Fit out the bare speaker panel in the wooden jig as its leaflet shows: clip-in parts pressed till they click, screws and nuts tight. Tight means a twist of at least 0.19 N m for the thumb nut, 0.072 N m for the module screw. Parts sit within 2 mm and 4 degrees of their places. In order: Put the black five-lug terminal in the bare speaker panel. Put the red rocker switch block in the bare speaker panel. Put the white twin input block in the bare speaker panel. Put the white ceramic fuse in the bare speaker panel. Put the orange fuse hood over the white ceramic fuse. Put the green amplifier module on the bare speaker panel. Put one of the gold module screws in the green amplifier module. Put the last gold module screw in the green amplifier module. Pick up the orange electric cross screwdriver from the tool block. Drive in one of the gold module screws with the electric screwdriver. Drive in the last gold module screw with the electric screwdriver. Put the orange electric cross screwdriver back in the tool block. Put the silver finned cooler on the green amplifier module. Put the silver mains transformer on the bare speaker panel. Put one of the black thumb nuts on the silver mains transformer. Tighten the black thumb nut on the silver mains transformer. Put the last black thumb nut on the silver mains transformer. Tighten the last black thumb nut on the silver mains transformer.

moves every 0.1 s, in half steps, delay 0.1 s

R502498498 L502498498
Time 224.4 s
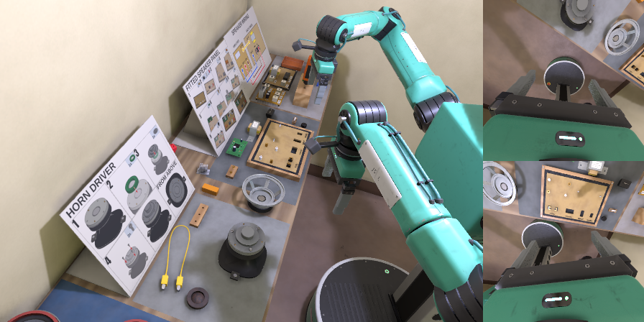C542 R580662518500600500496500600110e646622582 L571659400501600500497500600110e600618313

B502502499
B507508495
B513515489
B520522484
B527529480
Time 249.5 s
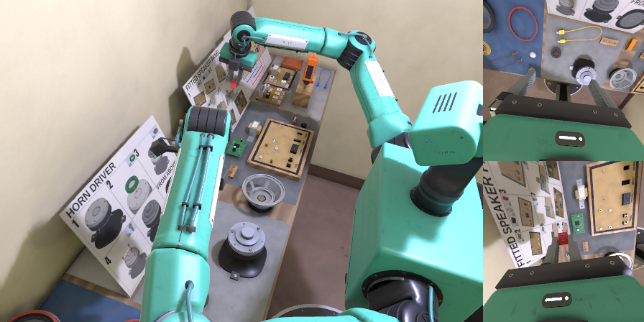C542 R516666531502598522593506463019e607625526 L495659381501600500531500595110e493618289

R597500526490558481500
R595504526494558478500
R595512526498558478500e535512505
R595526526500558476500e538502503
R591544526502554476500e536498501
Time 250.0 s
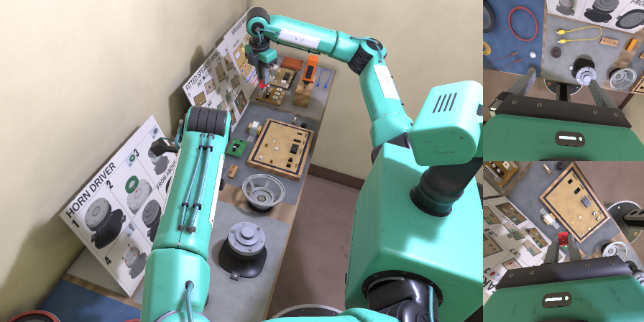C542 R544669539528596504554488417019e622630529 L495659381501600500531500595110e493618289

R584562523504550476500e530506501
R576578519504544478500e526522504
R566584518506536479500
R562588517508534479500
R562588515508532479500e514542505
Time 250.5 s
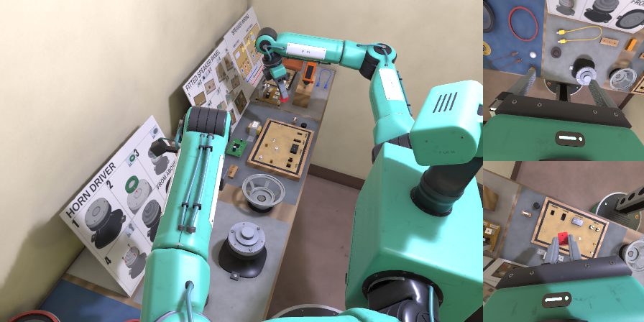C542 R564689546547588491512484402019e630637530 L495659381501600500531500595110e493618289

R562588517508532479500e510544505
R562586517510532479500e508538503
R562586517512530477500e502528502
R560586515512528477500e496528502
R547572512511522483500e490524503
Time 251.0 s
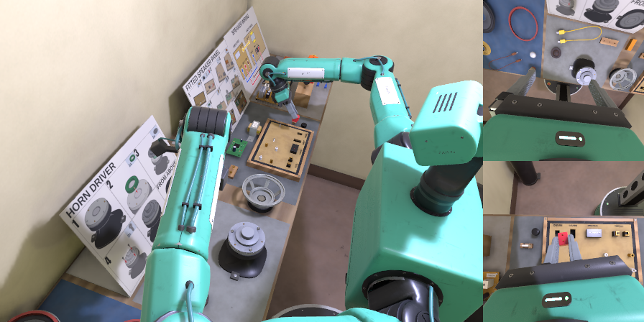C542 R581714551561577482479494402019e632647531 L495659381501600500531500595110e493618289

R535556509507516487500
R518530504
R506508499502502500500
hold
hold
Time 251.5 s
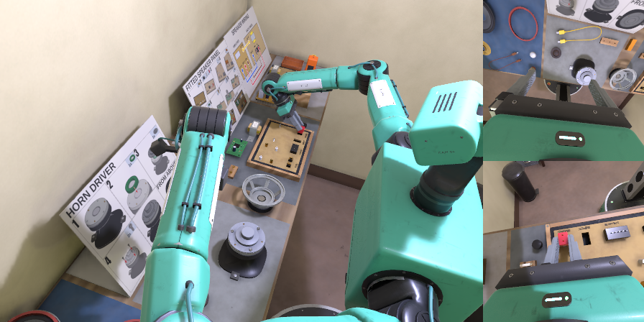C542 R587725553565573479469500405019e631649531 L495659381501600500531500595110e493618289

R500496498
hold
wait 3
R500496496
hold
hold
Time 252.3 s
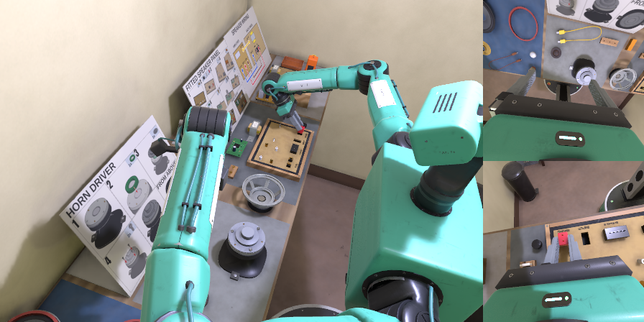C542 R586724553565573479469500405019e631649531 L495659381501600500531500595110e493618289

hold
R502498498
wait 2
R502504498502496500500
R502510500504494500500
R502514500504496500500
R502516498
R502516498
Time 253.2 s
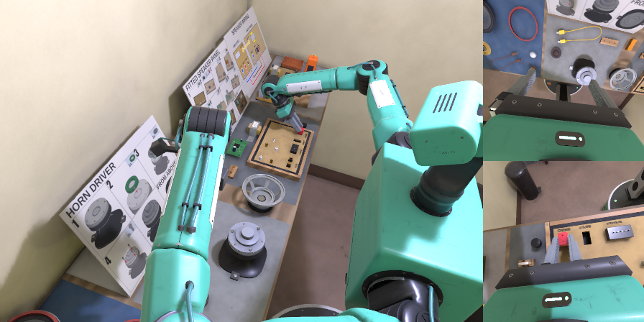C542 R586727553566573482472502404019e630649531 L495659381501600500531500595110e493618289

R502522498
R502516500500500502500
R502516498
R502518500
Re504512502
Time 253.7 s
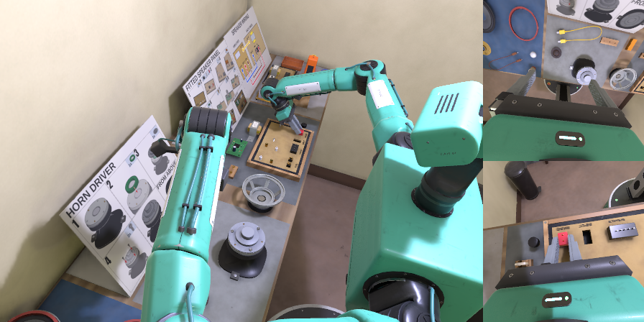C542 R586729553566573482472502404019e628650531 L496659380501600500531500595110e492618289

R504508500
R504500498500500504513
R504498498
hold
hold
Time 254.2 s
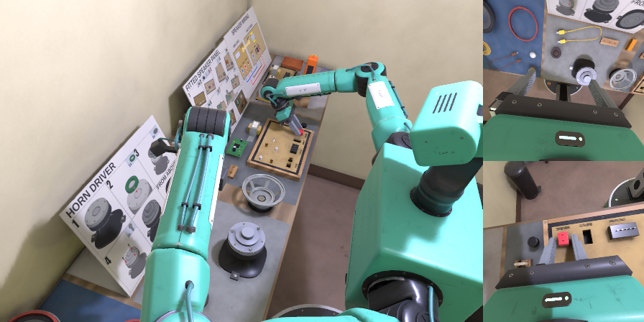C542 R586730553565573482472501404032e630651531 L495659381501600500531500595110e493618289

hold
R500496498
hold
hold
hold
R502468498 L484512479500504500460
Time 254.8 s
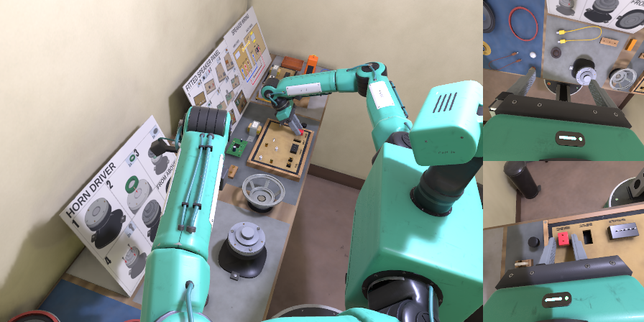C542 R586730553565574482472502404032e631651531 L495659381501600500531500595110e493618289

R497444492500500502500 L466526459500510500460
R483448463503500514500 L451538442500514500460
R470466434508500527500 L444544435500516500478
R461472419511500537500 L440546433500518500500e509538445
R454470410510500541500 L440546433500518502500e513534445
